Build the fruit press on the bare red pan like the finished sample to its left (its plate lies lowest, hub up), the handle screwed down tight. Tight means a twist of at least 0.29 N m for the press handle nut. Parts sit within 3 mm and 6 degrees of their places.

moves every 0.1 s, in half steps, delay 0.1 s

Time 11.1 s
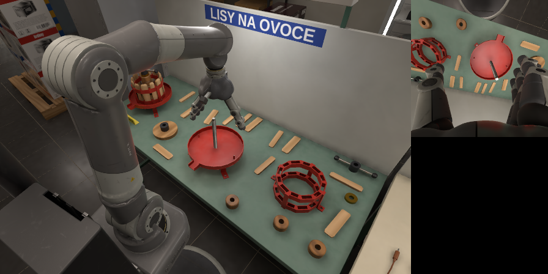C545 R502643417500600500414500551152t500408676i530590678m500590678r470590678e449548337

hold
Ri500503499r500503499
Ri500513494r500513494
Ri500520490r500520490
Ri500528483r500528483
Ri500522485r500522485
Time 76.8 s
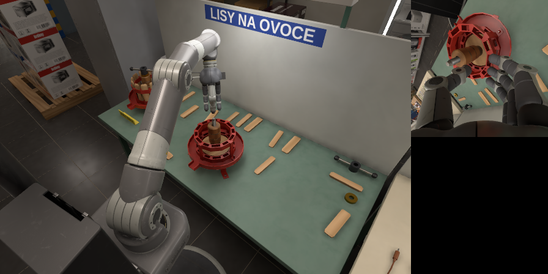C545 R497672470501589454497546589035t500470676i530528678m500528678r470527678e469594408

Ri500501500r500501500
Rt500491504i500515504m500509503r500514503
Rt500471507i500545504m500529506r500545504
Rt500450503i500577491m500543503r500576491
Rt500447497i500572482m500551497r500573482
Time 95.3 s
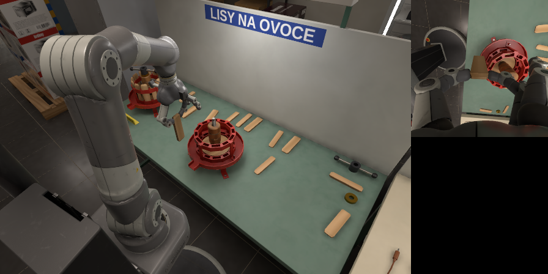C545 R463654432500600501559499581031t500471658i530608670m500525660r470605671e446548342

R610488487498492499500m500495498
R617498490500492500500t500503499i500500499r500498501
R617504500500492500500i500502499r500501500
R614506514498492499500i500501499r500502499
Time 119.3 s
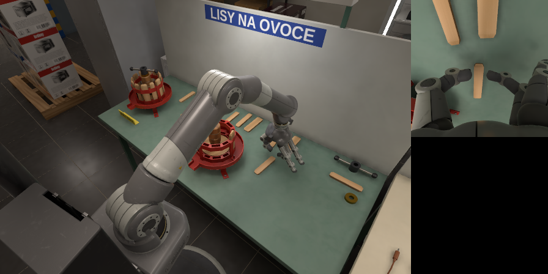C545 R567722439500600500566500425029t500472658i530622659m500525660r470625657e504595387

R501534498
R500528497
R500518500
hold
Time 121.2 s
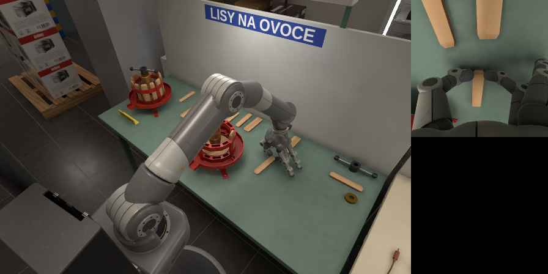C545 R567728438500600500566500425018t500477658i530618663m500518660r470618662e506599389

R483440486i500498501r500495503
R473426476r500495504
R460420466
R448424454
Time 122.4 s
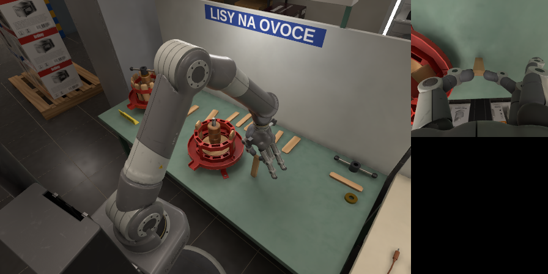C545 R541701416501600500566499425018t500477658i530610669m500518660r470609668e484566369

hold
hold
R500510500i500505497m500497499
R502518501t500501500i500502499m500499500
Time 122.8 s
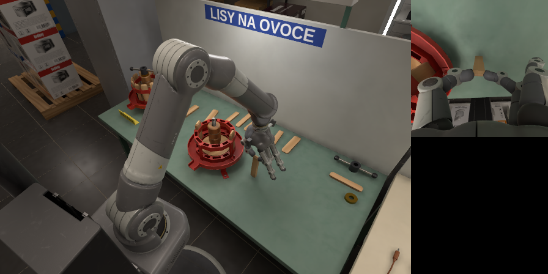C545 R541701415501600500566499425018t500477658i530610669m500518660r470609668e484565369

R502520501t500499500i500499500m500501500
R500516500i500498501
R498506499i500498502
R496492499i500501500
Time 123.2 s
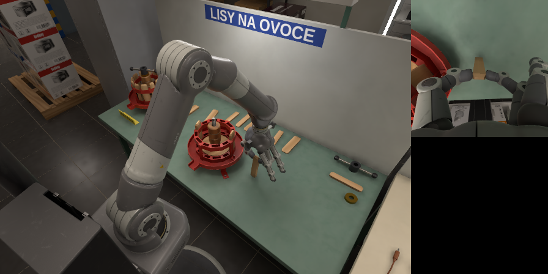C545 R541704415500600499566499425023t500475658i530610668m500521661r470609668e485567370

R494478501500498500500t500501500m500498500
R487464500t500503499i500513489m500497498r500515489
R463442499500492500500t500505498i500509492m500494497r500509494
R438424497500488500500i500504497r500498502
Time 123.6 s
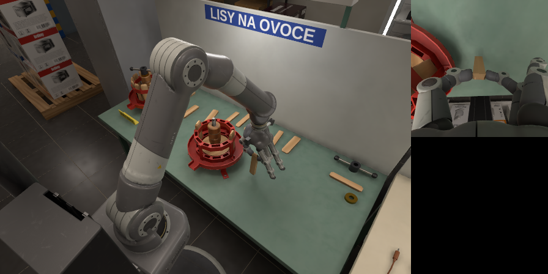C545 R538698415500600499567499426022t500475658i530614666m500521660r470616664e482564368

R427416496500486500500i500498502m500494497r500492506
R427416496499484502500i500496503r500492506
R427414496499484502500i500495503r500492505
R427414496499486502500i500496503r500492505
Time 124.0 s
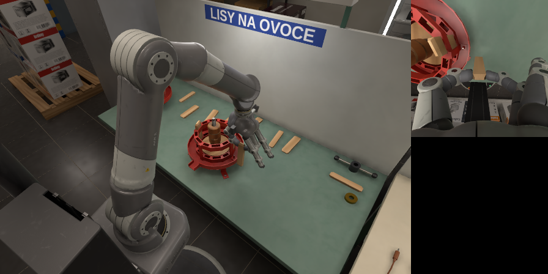C545 R522679415501600500575499434021t500476658i530613667m500521660r470611668e468555357

R427416496499486502500i500495503r500492505
R428418501499486502500i500495503r500493504
R426430513498484503500i500497502
R426448529498484503500i500497502
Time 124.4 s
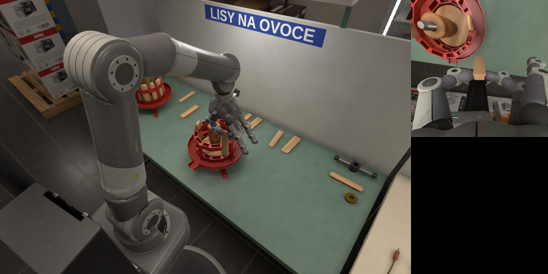C545 R506661414501600500582499442021t500476658i530606671m500521660r470601674e454549344

R429470551499486502500
R433490562499488502500i500499500r500498501
R449502554499490502500
R467510538i500500499
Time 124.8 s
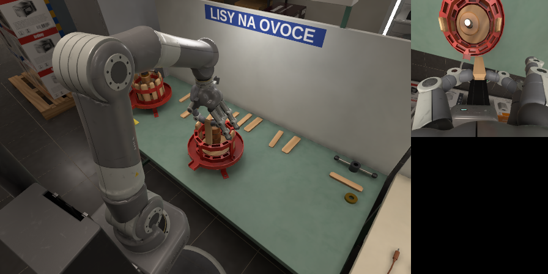C545 R491656425501600499587499451021t500476658i530604672m500521660r470599675e451548343

R485512516502496501500i500497501m500494498r500499500
R496512505502498501500i500495502
R500510500i500494503r500499500
hold
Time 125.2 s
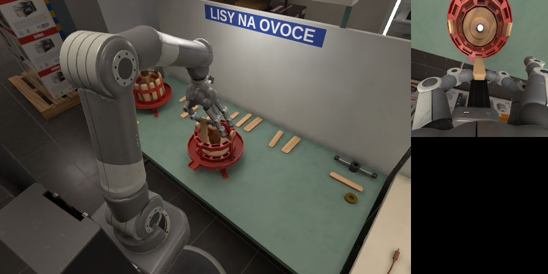C545 R488658429500600499588499453021t500476658i530601673m500521660r470598675e452549346

R500502500
hold
Rt500503499i500501500r500502499
Ri500502499m500495498
Rr500502499
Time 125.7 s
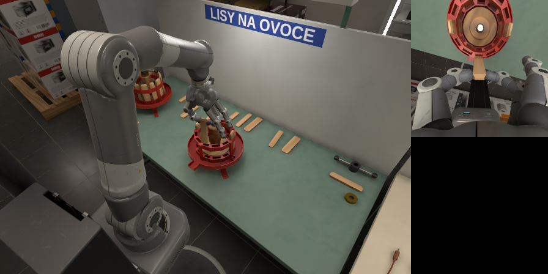C545 R488659429500600500588500453021t500476658i530598675m500521660r470598675e452549346

R502504501r500502499
R502506504i500502499r500502499
R501510506500498497500
R502514507
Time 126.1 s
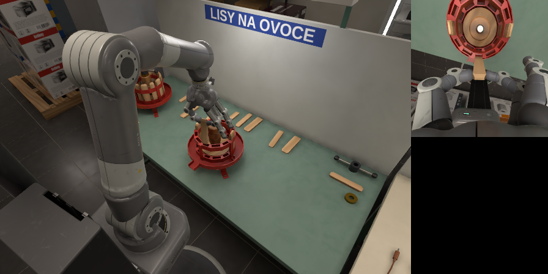C545 R488660429500600500588499453022t500476658i530600674m500521660r470600674e452549347

R502518504i500501499r500502499
R502520501498500499500
R500516500
R497512500
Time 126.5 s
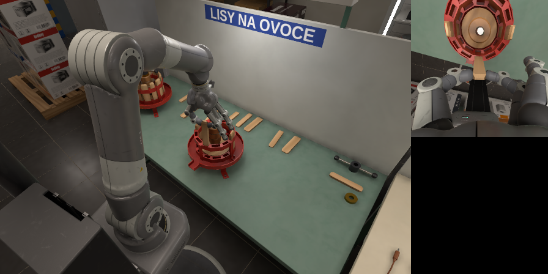C545 R489664430502600499589498454022t500476658i530601673m500521660r470601673e454550349

hold
R500502500
hold
Ri500501500r500501499
R501502498
R498510496504500498500
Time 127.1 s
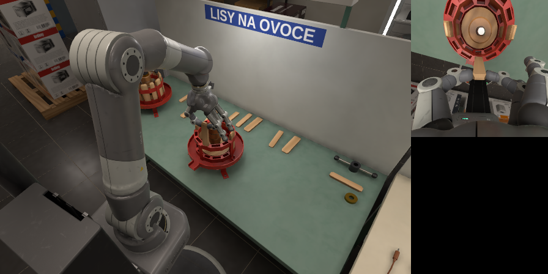C545 R488665430502600499589498454022t500476658i530602673m500521660r470602673e454550350

R496522492507500498500
R496540492507500498500
R498554496504500498500
R498558499
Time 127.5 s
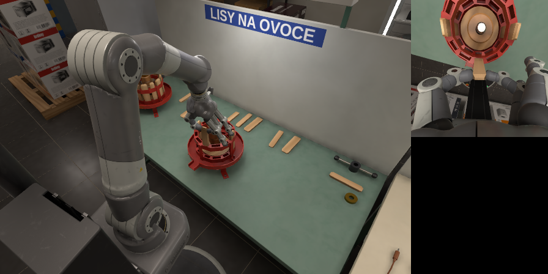C545 R488672429503600503589498454022t500476658i530602673m500521660r470602672e453550349

R500554500501500498500
R501548498
R500540500
R500530500
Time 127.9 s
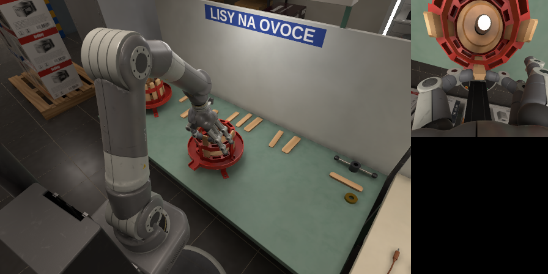C545 R488684429504600503589498454022t500476658i530602673m500521660r470602672e456552355

R498522499
R498512499
hold
hold
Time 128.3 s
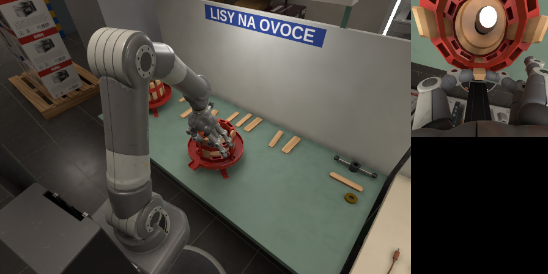C545 R488687429504600503589498454021t500476658i530602673m500521660r470602672e458553358

Rt500502499m500496498
Rt500501500m500499500
Rt500499500m500501500
Rt500498500m500502500
Rt500497500m500503500
Rt500497500
hold
Rt500499500i500511493r500511494
Ri500516490r500514491
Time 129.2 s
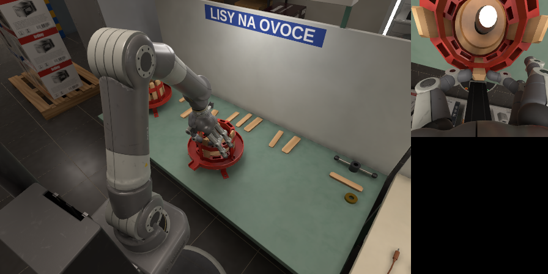C545 R488688429504600503589498454029t500473658i530602673m500525660r470603672e458553358

Ri500516489r500515490
Ri500512491r500512491
Rr500509493
hold
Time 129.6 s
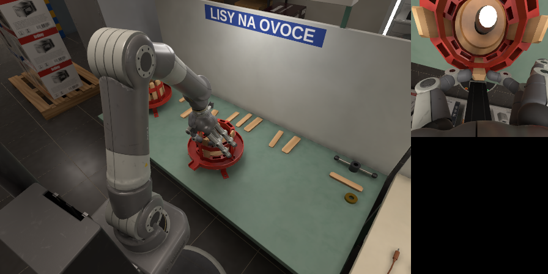C545 R488688429504600503589498454029t500472658i530619662m500525660r470620661e458553358

R501496498t500497500i500504496m500504499
R500482497500498500500t500491501m500509500r500502499
R497468488500492500500
R493474457499476502500t500494500i500504496m500506500
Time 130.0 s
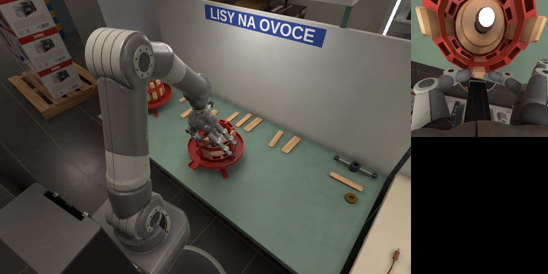C545 R488686429504600503589498454035t500470658i530622660m500528660r470624657e457552357

R496490428496458502500i500503497
R534508435496448502500r500501499
R576520455496444502500
R600528470493444502500i500503497
